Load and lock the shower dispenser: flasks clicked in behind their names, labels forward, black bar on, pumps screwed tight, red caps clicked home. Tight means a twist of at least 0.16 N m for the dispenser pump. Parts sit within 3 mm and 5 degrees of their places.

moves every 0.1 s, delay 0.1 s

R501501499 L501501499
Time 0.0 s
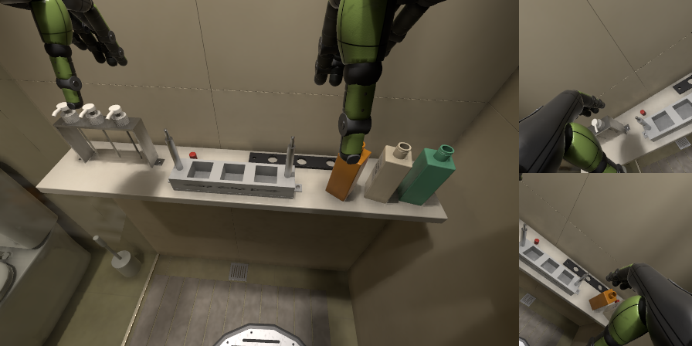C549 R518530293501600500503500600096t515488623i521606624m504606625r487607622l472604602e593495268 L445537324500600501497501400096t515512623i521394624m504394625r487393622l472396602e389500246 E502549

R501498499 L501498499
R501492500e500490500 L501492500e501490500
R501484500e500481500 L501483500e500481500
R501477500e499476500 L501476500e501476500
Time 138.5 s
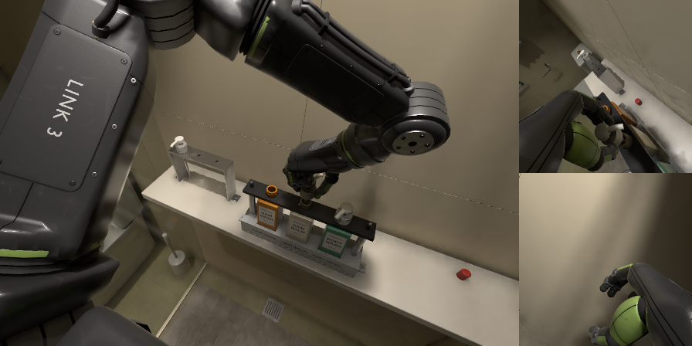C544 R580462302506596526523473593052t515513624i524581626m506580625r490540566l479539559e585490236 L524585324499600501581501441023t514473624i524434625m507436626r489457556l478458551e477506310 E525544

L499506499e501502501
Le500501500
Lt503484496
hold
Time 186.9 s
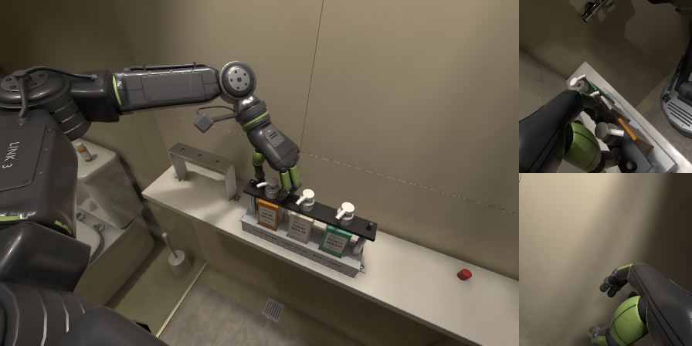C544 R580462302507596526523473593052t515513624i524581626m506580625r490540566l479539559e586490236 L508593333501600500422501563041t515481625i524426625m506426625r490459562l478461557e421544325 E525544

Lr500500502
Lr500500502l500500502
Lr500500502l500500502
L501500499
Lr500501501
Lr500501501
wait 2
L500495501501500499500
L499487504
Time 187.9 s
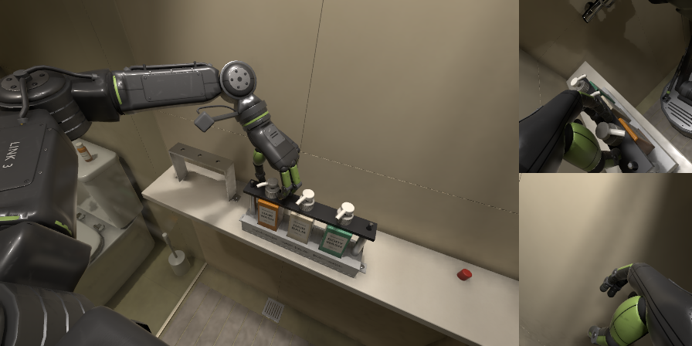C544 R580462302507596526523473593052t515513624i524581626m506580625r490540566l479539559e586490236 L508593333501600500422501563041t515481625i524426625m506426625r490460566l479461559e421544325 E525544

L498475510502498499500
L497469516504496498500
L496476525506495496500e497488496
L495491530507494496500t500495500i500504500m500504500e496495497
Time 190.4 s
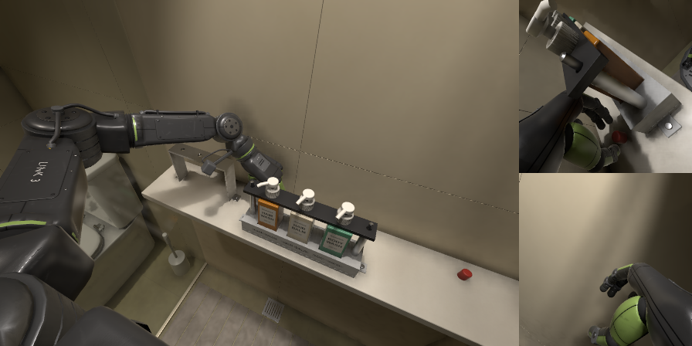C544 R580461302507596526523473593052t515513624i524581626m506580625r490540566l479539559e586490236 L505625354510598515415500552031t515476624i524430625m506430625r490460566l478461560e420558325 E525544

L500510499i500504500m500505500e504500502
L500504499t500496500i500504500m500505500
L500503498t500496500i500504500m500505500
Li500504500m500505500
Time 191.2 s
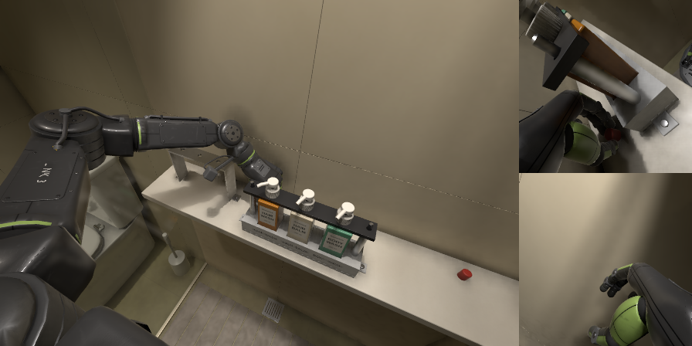C544 R580461302507596526523473593052t515513624i524581626m506580625r490540566l479539559e586490236 L506628355510598516415500552013t515468625i524439626m506442626r490460566l478461560e421559326 E525544

L499494498500499500500t501490496i499504498m500504497r500500497l501500497
L499486498500497500500t501488496i499505498
L499474496500494500500r500500497l501499497
L498463494500492500500m499505498r500500497l501499497
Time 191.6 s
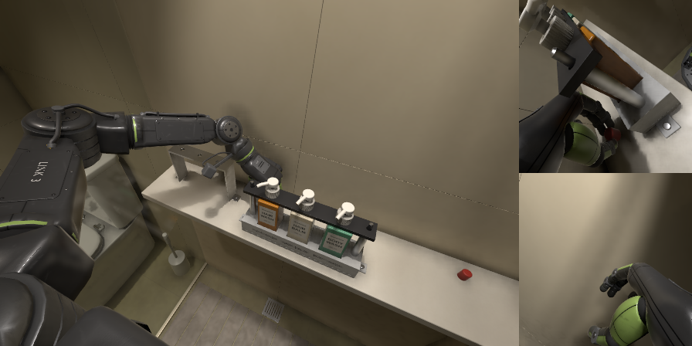C544 R580461302507596526523473593052t515513624i524581626m506580625r490540566l479539559e586490235 L505624354509598516413500549012t516467624i523438625m507442625r490460564l479461557e420558325 E525544

L497456494500491501500t500490497r500500497e488475493
L498454494500490501500i500506498r500500497l500500498
L498453494500490500500r500500497l500500498
L498452494500490500500
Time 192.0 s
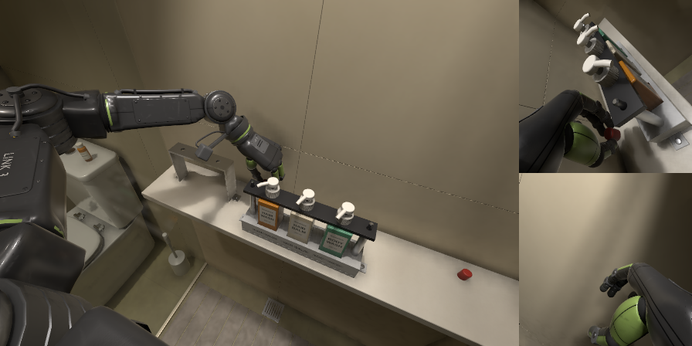C544 R580461302507596526523473593052t515513624i524581626m506580625r490540566l479539559e586490236 L504605352507598517407500537011t515467624i524439625m506442625r490460560l479460554e414549322 E525544

L498453494500490500500i499505499m500504499r500499498l500499498
L498454494500489500500e494479492
L496459492500485500500e492479490
L495468488500480500500m500504498r499499499l500499499e489482488
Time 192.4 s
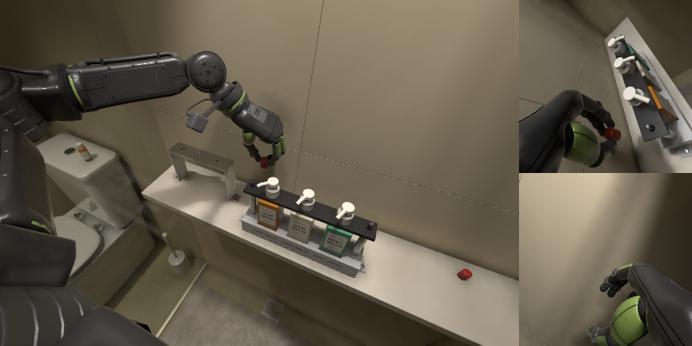C544 R580461302507596526523473593052t515513624i524581626m506580625r490540566l479539559e586490236 L503585350504598518402501521011t515466624i524439625m506442625r491459558l479459552e410541319 E525544

L493480484500471501500
L491491481500464501500
L490504480500462500500i499506498r500499499
L492514482500465500500
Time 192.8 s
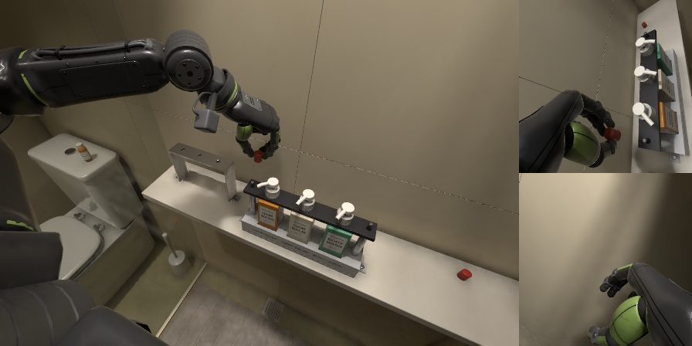C544 R580462302507596526523473593052t515513624i524581626m506580625r490540566l479539559e586490236 L499578343496598518403500476011t515466624i524439625m506442625r490459557l478458551e405535313 E525544

L495520487500474500500
L497520492501483499500
L499515495500492500500
L500507497
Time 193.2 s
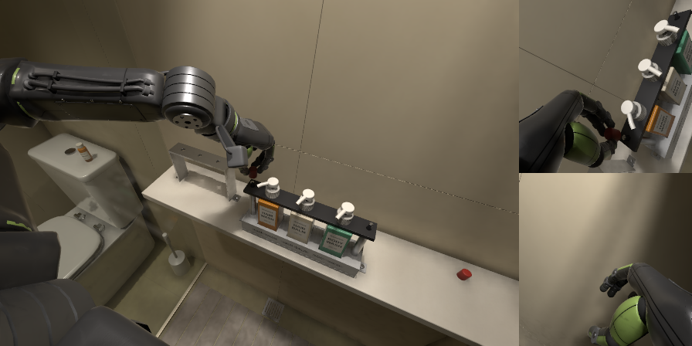C544 R580462302507596526523473593052t515513624i524581626m506580625r490540566l479539559e586490236 L496585339491598516416501446011t515466624i524439625m506442625r490458556l478458551e404535312 E525544

hold
L500501499
hold
hold
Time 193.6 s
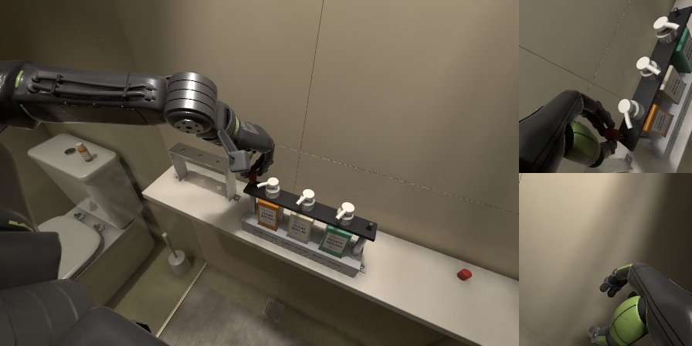C544 R580462302507596526523473593052t515513624i524581626m506580625r490540566l479539559e586490236 L496586339490598516416500445011t515466624i524439625m506442625r490458556l478458551e404535313 E525544

hold
L500501498
L500502498t502491497r500499499
L500504498e500497499
L500505498
L500505498
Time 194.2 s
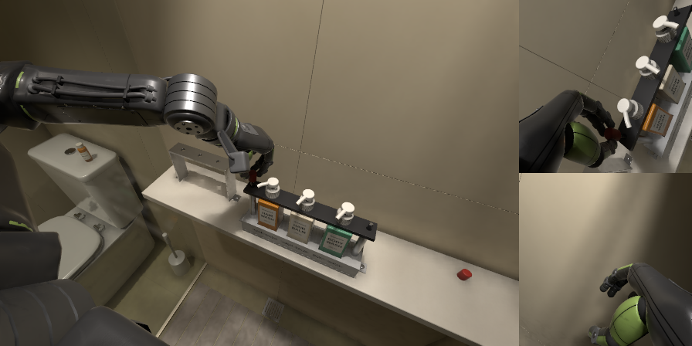C544 R580462302507596526523473593052t515513624i524581626m506580625r490540566l479539559e586490236 L496587339490598516416500445011t515467624i524439625m506443625r490457556l478458551e404535312 E525544

L501505498
L501505498
L500505498
L500504499
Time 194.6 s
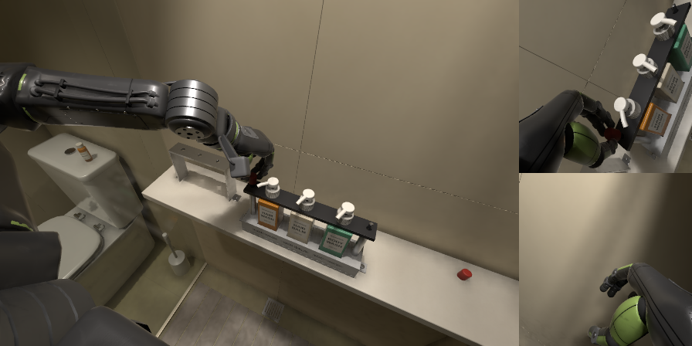C544 R580461302507596526523473593052t515513624i524581626m506580625r490540566l479539559e586490236 L496589338490598516416500445011t516467624i524439625m506443625r490457556l478458551e404535313 E525544

hold
hold
L500501498
hold
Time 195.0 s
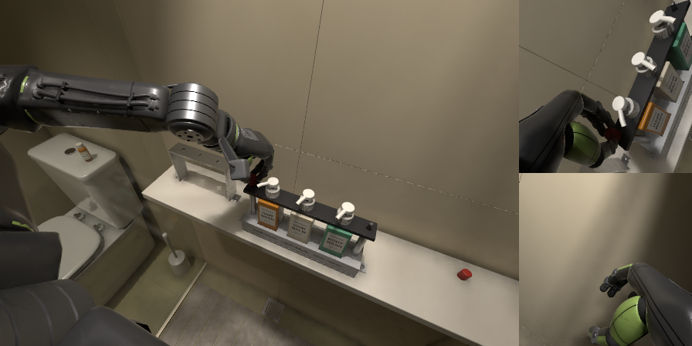C544 R580461302507596526523473593052t515513624i524581626m506580625r490540566l479539559e586490236 L496590338490598516416500445011t516467624i524439625m506443625r490457556l478458551e404535313 E525544

hold
L500502499t501489497i498507498m500504498
L500503499t501487497i498508498m500505498
L500506499t501487496i498508497
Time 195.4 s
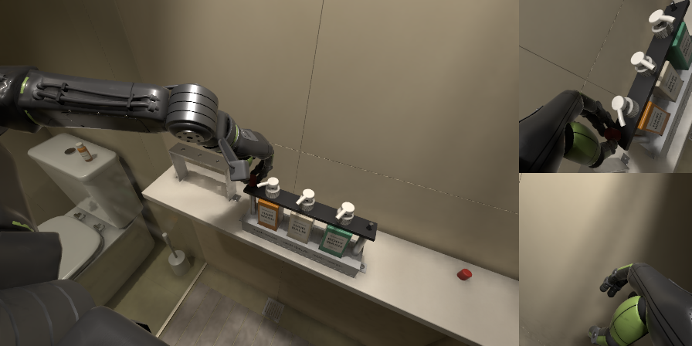C544 R580461302507596526523473593052t515513624i524581626m506580625r490540566l479539559e586490236 L496590338490598516416500445011t516467624i524439625m506443625r490457556l478458551e404535313 E525544

L500507499i499509497
L500508499t501487496
L500507499
L500508499
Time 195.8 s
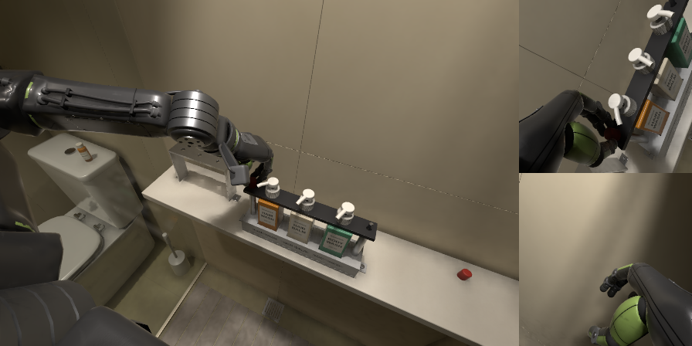C544 R580461302507596526523473593052t515513624i524581626m506580625r490540566l479539559e586490236 L496592339490598516416501445010t515466624i524439625m506443625r490457556l478458551e404536313 E525544

L500509499
L500509499
hold
L499508499t503486496i498506498
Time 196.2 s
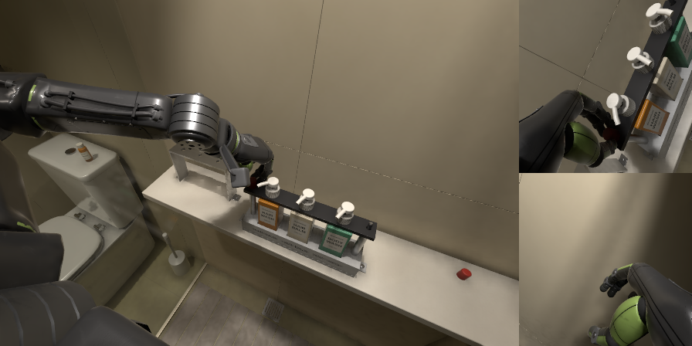C543 R580462302507596526523473593052t515513624i524581626m506580625r490540566l479539559e586490236 L496593339491598516416501445009t514467624i524441624m506444624r490457556l478458551e404537314 E525544

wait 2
L499505499
L499503499
L500500499
L500499499
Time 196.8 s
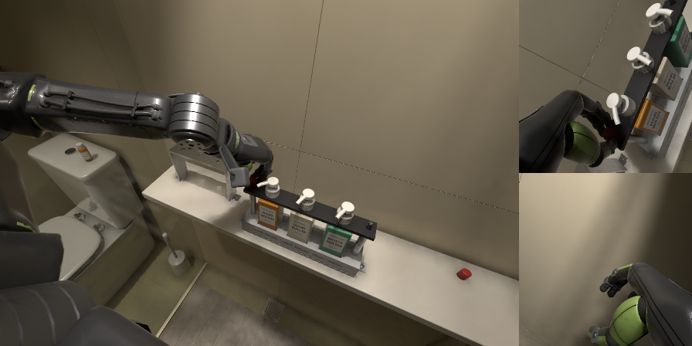C544 R580462302507596526523473593052t515513624i524581626m506580625r490540566l479539559e586490236 L496593339491598516416501445010t515466624i523440624m506444624r490457556l478458551e404537314 E525544

L500499499
hold
hold
hold
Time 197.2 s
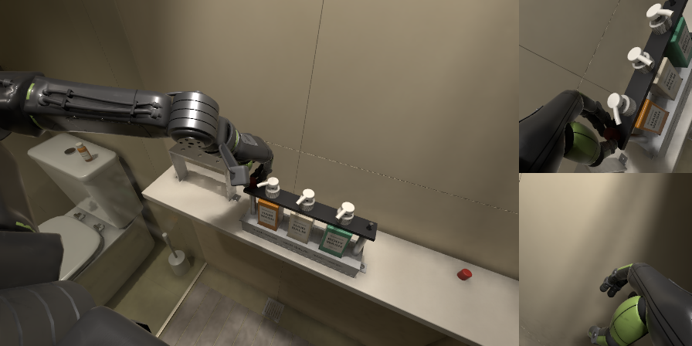C544 R580461302507596526523473593052t515513624i524581626m506580625r490540566l479539559e586490236 L496593339490598516416500445010t515467624i523439625m506443625r490457556l478458551e404537313 E525544

L500499499
L500498499
hold
hold
L500500498
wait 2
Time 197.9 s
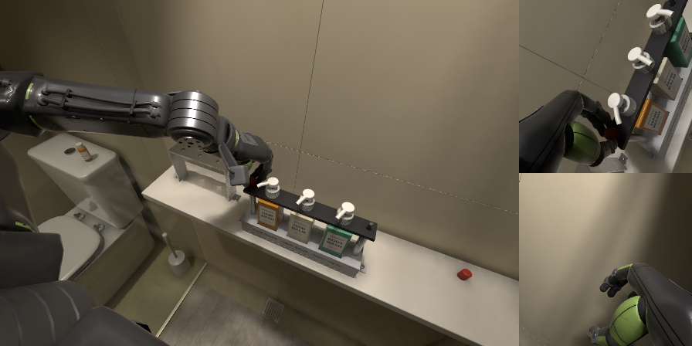C544 R580461302507596526523473593052t515513624i524581626m506580625r490540566l479539559e586490236 L496593338490598516416500445010t515466624i523439625m506443625r490457556l478458551e404537313 E525544

L500500499
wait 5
Lt501494498i500504499m500502499
L501499499t500501500i500499500m500499500
Lt500502500i500498500m500498500
Lt500504500i499495500m500496500
Lt500508500i500491500m500489500r500501502l500501501
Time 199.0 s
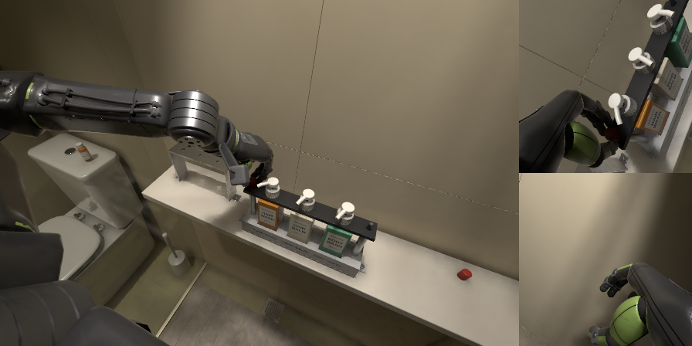C544 R580461302507596526523473593052t515513624i524581626m506580625r490540566l479539559e586490236 L496592339490598516416501445014t515469624i523437625m506442625r490457556l478458551e404537313 E525544

Li500493500r500501504l501503503
Li501497500r500503505l500502505
Lt500501500r500501506l500501503
L500499498l500500502
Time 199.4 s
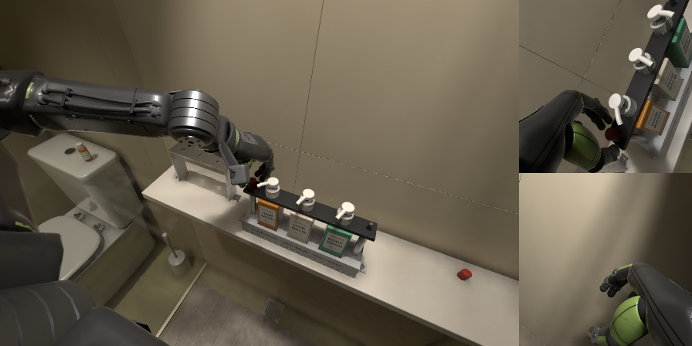C544 R580462302507596526523473593052t515513624i524581626m506580625r490540566l479539559e586490236 L496592339490598516416501445030t515476624i524430625m506431625r490460560l478461555e404537313 E525544

L503494498500498498500r500500504l501500502
L507487497500497497500
L512474496501495495500r500500502
L516462495501492493500l500500502
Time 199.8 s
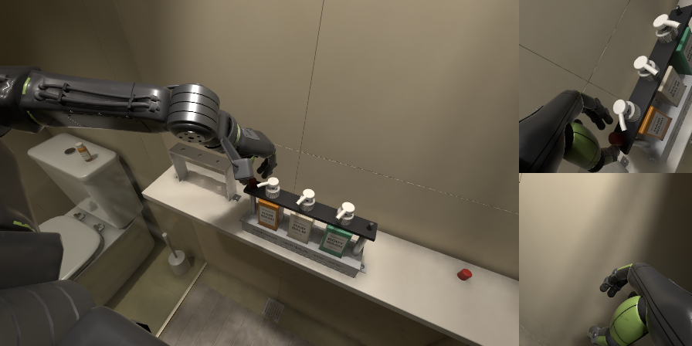C544 R580461302507596526523473593052t515513624i524581626m506580625r490540566l479539559e586490236 L498588338493599515418503443030t515476624i524431625m506431625r490460565l479461557e405536313 E525544

L516452495500492493500e509477498
L514446496500494494500l500500502e509474495
L511441497501495495500e509474494
L509438496501496496500e510474493
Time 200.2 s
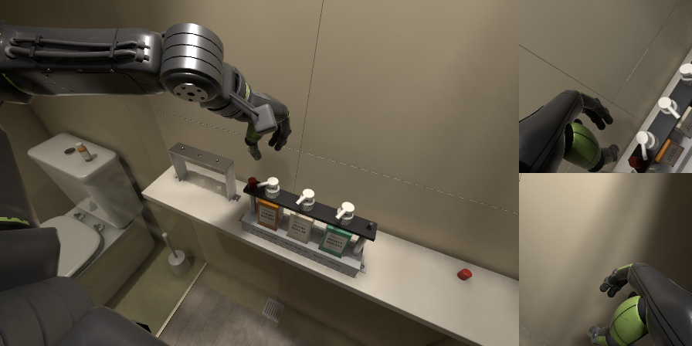C544 R580461302507596526523473593052t515513624i524581626m506580625r490540566l479539559e586490236 L504566337501599516425511434030t515476624i524431625m506431625r490459566l479461559e408527313 E525544

L508437496501497497500e511474493
L507439497500496497500e513475493
L508437497501496497500e515473492
L508438497501496497500e517473491
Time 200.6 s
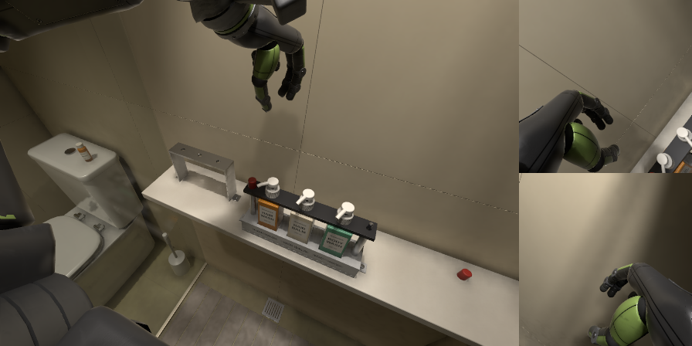C544 R580461302507596526523473593052t515513624i524581626m506580625r490540566l479539559e586490236 L508539336505598517430516430030t515476624i524431625m506431625r490459566l479461560e413517310 E525544

L508438496501496496500e519474490
L508439496501496496500e521474490
L508438497501497497500e524473489
L508438497501497497500e527473487
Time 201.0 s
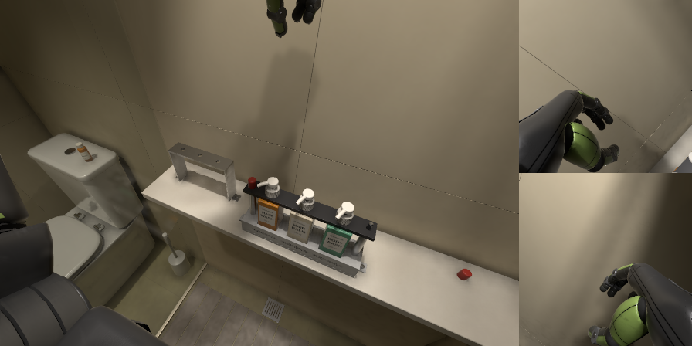C544 R580462302507596526523473593052t515513624i524581626m506580625r490540566l479539559e586490236 L511512335510598518435520427030t515476624i524431625m506431625r490459566l479461560e420506306 E525544

L508439497502496496500e529474485
L508439496502496496500e533474483
L507440496502496497500e537475481
L507445497501497497500e539477480
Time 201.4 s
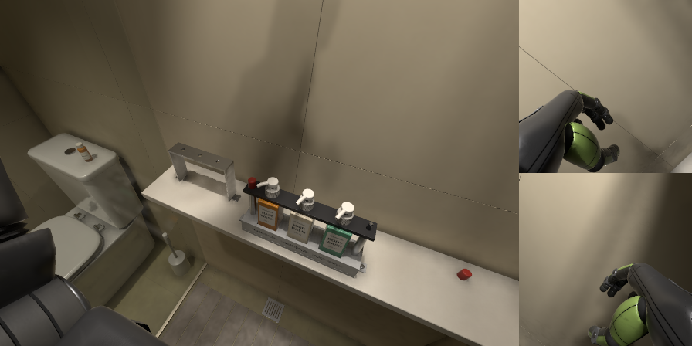C544 R580461302507596526523473593052t515513624i524581626m506580625r490540566l479539559e586490236 L514485334514597520440524424030t515476624i524431625m506431625r490459566l479461560e432494299 E525544

L505459497501497497500
L503475498
L500489500
hold
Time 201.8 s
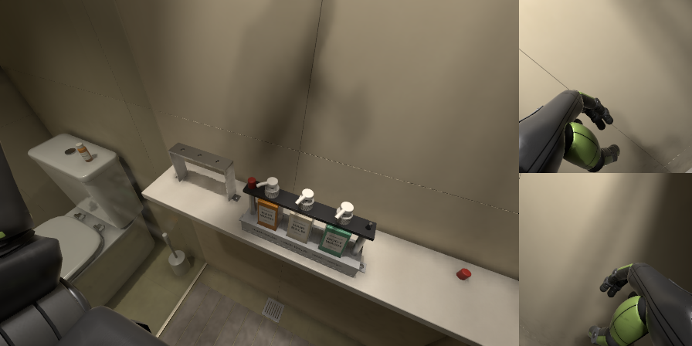C544 R580462302507596526523473593052t515513624i524581626m506580625r490540566l479539559e585490236 L517469333516596521443526422030t515476624i524431625m506431625r490459566l479461560e445487293 E525544

hold
hold
hold
hold
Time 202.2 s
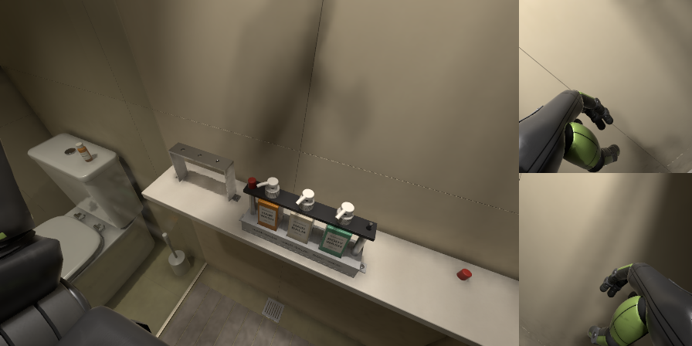C544 R580462302507596526523473593052t515513624i524581626m506580625r490540566l479539559e586490236 L517469333516596521443527422030t515476624i524431625m506431625r490459566l479461560e446487292 E525544

B500503499
B498511496
B496522491
B495534486
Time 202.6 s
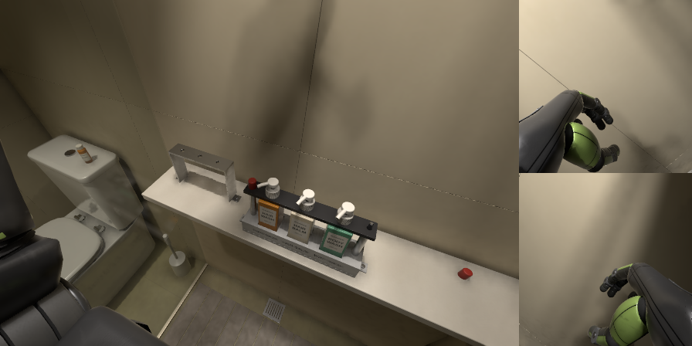C543 R581462302506596527524473593052t515513624i524581626m506580625r490540566l479539559e585490236 L517469333515596522443527422030t515476624i524431625m506431625r490459566l479461560e445487292 E525544

B494544482
B493552479
B492556478
B492557477
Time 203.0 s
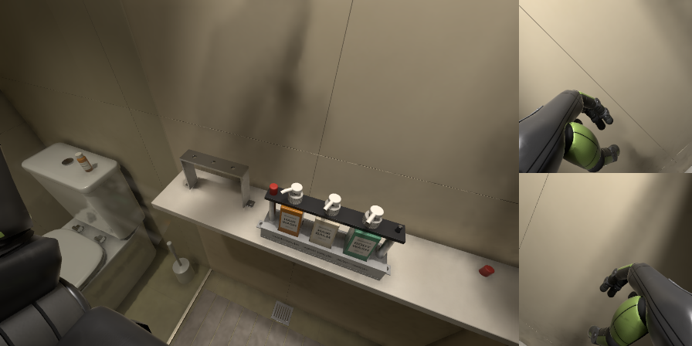C544 R579461302507596526523473593052t515513624i524581626m506580625r490540566l479539559e588490236 L515469334516596522443527422030t515476624i524431625m506431625r490459566l479461560e447487292 E525544

B492555477
B493551479
B494545482
B495536486
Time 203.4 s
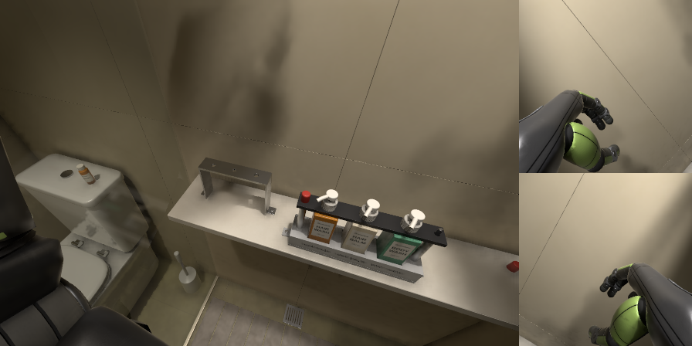C544 R580462302507596526523473593052t515513624i524581626m506580625r490540566l479539559e589490236 L517469333516596521443527422030t515476624i524431625m506431625r490459566l479461560e449487291 E525544

B496525490
B498513495
hold
hold
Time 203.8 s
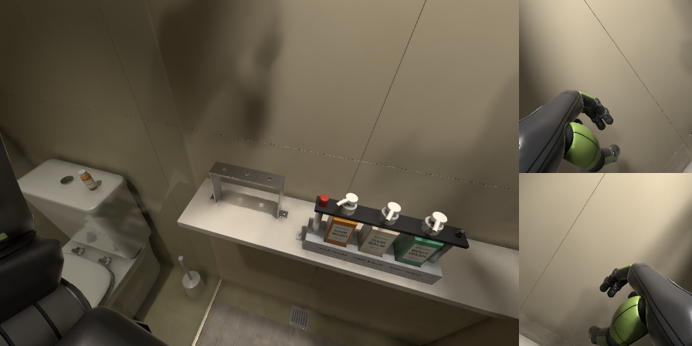C544 R581461302507596526523473593052t515513624i524581626m506580625r490540566l479539559e588490235 L517469333516596521443527422030t515476624i524431625m506431625r490459566l479461560e449487292 E525544

hold
hold
hold
hold
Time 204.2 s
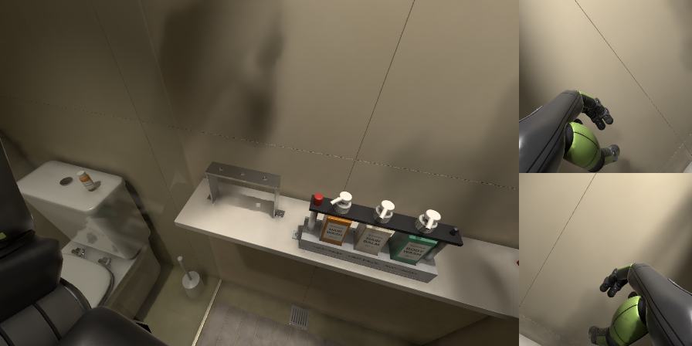C544 R580462302506596526523473593052t515513624i524581626m506580625r490540566l479539559e585490236 L517469333516596522443527422030t515476624i524431625m506431625r490459566l479461560e445487293 E525544

hold
hold
hold
L501501498 E497500
